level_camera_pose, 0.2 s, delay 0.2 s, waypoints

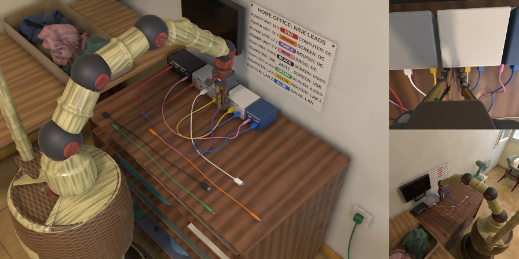R 89 1321 1449, 0 100 0, 67 0 -74, 9. Base. Camera 2063, -2 71 70, 100 2 0
R522830612500600500567500426009 B500500500

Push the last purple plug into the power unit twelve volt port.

R522830612500600499567499426016 B500501500
